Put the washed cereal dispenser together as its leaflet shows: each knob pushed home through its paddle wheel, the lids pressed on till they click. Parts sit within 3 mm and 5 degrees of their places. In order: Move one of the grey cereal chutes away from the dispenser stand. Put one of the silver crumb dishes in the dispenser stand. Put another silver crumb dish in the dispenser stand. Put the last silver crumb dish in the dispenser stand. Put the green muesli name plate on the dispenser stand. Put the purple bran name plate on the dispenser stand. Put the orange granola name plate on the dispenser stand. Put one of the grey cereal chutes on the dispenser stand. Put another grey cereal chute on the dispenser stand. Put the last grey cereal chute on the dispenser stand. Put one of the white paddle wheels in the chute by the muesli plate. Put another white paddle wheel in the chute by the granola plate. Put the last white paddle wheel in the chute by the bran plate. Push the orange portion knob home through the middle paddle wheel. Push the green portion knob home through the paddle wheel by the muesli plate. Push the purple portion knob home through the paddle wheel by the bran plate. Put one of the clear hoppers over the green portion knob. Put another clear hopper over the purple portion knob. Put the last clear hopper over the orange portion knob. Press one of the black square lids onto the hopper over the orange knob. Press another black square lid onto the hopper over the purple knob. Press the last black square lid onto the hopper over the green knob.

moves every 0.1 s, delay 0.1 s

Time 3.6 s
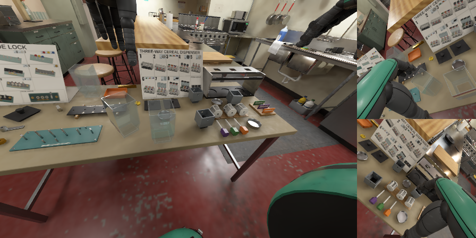C542 R593507332500600500463500593096t515488623i521606624m504606625r487607622l472604602e620528268 L473515322501600501538500408096t515512623i521394624m504394625r487393622l472396602e415492251 E477532

hold
E510506
E534520
E563536
E583547
E582546
E558533
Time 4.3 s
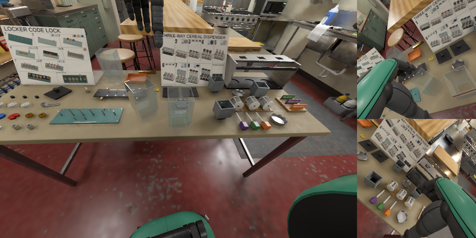C549 R611504314500600500481500598096t515488623i521606624m504606625r487607622l472604602e626525246 L492512327501600500520500402096t515512623i521394624m504394625r487393622l472396602e422489268 E488538

hold
hold
hold
hold
hold
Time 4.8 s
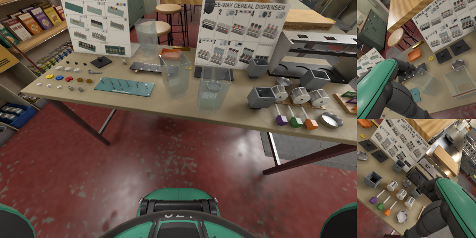C556 R626502292499600500501500600096t515488623i521606624m504606625r487607622l472604602e628523223 L512509328501600500500500400096t515512623i521394624m504394625r487393622l472396602e431487285 E500545

hold
R500499500 L500499500
R500497499 L500497499
R500492498e500494500 L500491498e502501503
R500486498e500488499 L500485498501500500500e503499504
R499480498501500500500e500482498 L500480499e504494503
R499477498e500479499 L500477498e505491501
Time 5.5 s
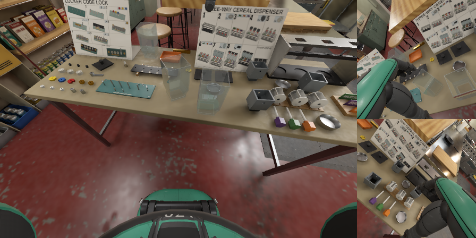C555 R626501293499600500501500600096t515488623i521606624m504606625r487607622l472604602e628524225 L512509329501600501500501400096t515512623i521394624m504394625r487393622l472396602e432490287 E500545

R500476499e500477499 L500476499e505489500
R500479500e500478498 L500479500e504487499
R500480500e500479497 L500481501e503487498
R500481500e500480496 L500482500e502486498
R500482500e500480495 L500482499e502486498
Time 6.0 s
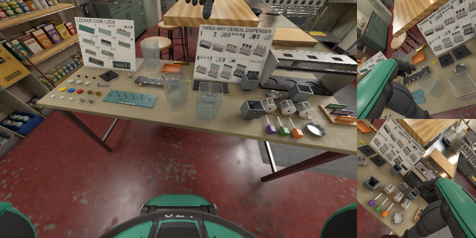C552 R626501297499600500501500600096t515488623i521606624m504606625r487607622l472604602e627524229 L513509334501600501501501400096t515512623i521394624m504394625r487393622l472396602e435496291 E500545

R500481500e500479496 L500480499e502485498
R500480499e500478496 L500480500e502485498
R500480500e500478496 L500480501e502485498
R500481500e500478495 L500481501e501485498
R499479501e500477496 L500479500e502484497
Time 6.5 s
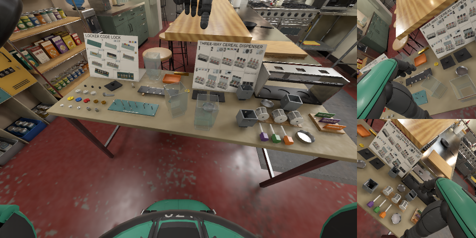C550 R627503301499600500501500600096t515488623i521606624m504606625r487607622l472604602e627525231 L513511338501600501501501400096t515512623i521394624m504394625r487393622l472396602e436500294 E500545

R500479500e500477496 L500479500e502483498
R500478500e500476497 L500478500e502483498
R500479500e500477496 L499480500e502484498
R500479500e500476496 L500479500e502483498
R500479500e500476496 L500479501e502483498
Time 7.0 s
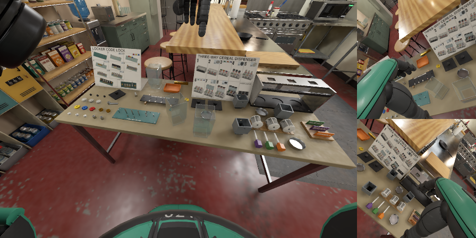C548 R626505305499600500501500600096t515488623i521606624m504606625r487607622l472604602e627525233 L512513342500600501501501400096t515512623i521394624m504394625r487393622l472396602e438504297 E500545

R500477500e500475497 L500477501e503482498
R500478501e500476497 L500479501e502484499
R500477501e500475498 L500478501e503483499
R500478501e500475497 L500478500e503484500
R500477500e500475497 L500477500e504484500
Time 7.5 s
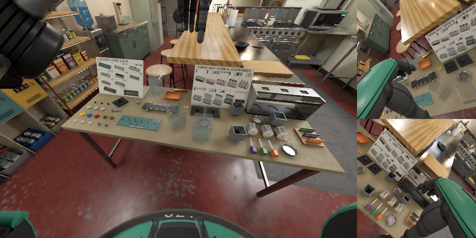C546 R627506308499600500501500600096t515488623i521606624m504606625r487607622l472604602e627525234 L513514345501600501500501400096t515512623i521394624m504394625r487393622l472396602e439508299 E500545

R500478500e500475497 L500478500e503485501
R500481500e500477497 L500481501e503486501
R500486500e500482496 L500486501e502491502
R500491500e500488498 L500492501e503498502
R500496501499501500500 Le504504502
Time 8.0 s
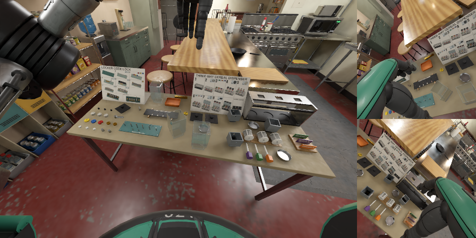C545 R627509310499600500501500600096t515488623i521606624m504606625r487607622l472604602e627526235 L513517347500600501500501400096t515512623i521394624m504394625r487393622l472396602e441513301 E500545

L500499500
hold
hold
hold
hold
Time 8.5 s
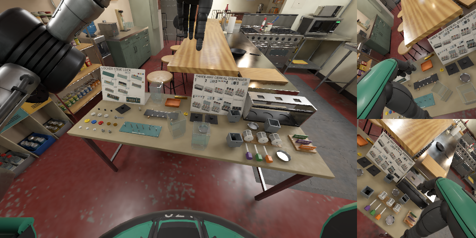C545 R627509310499600499502501600096t515488623i521606624m504606625r487607622l472604602e627525234 L513517347500600500501500400096t515512623i521394624m504394625r487393622l472396602e442514301 E500545

L499500500499501499500
L497503501498502499500
L495506503497504498500
L493510505496506497500e493517503
L489514507495507495500e491524504
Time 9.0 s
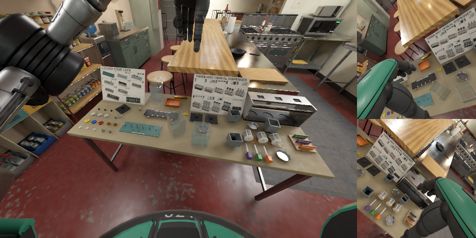C545 R627509310499600499502501600096t515488623i521606624m504606625r487607622l472604602e627525235 L511519348502600497496498400096t515512623i521394624m504394625r487393622l472396602e440515302 E500545

L485518509494509494500e487531503
Re500501500 L481521510494510493500e484533502
L477526512494511492500e484539500
L472528513494511491500e480542496
L466533514495510491500e477545492
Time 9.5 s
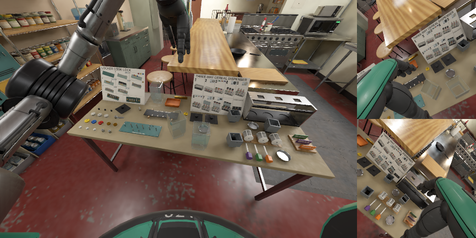C545 R627509310499600500501500600096t515488623i521606624m504606625r487607622l472604602e627525235 L503530352513598486478489403096t515512623i521394624m504394625r487393622l472396602e434531303 E500545

L460537514497509491500e476547488
L454541513499508491500e476550483
L448545511500507491500e475551477
L443547509501505493500e474548472
L439549505503504495500e474544468
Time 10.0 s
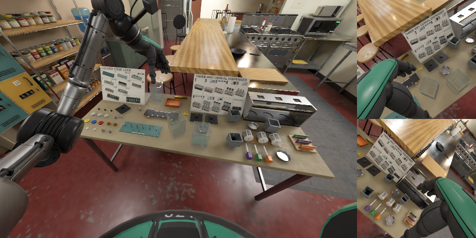C545 R627509310499600499501501600096t515488623i521606624m504606625r487607622l472604602e627525235 L481551359526594480463491408096t515512623i521394624m504394625r487393622l472396602e422556296 E500545

L436550500504502497500e474541463
L434549496505501500500e475536460
L433547491506500502500e476530458
R500500499 L433544487506500505500e477525457
L435540483506500507500e478519458
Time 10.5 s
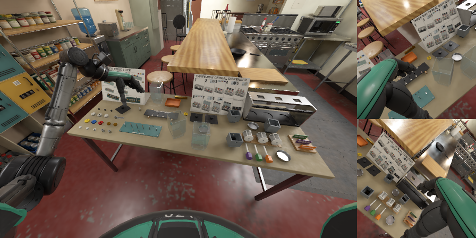C545 R627509310499600499501501600096t515488623i521606624m504606625r487607622l472604602e627525235 L447576358528595487460500408096t515512623i521394624m504394625r487393622l472396602e409576276 E500545

L439535481505500509500e480514460
L444529479505501510500e482509462
L449523479504501511500e483505466
L455518480504501510500e485502470
L462514483503501510500e488500474
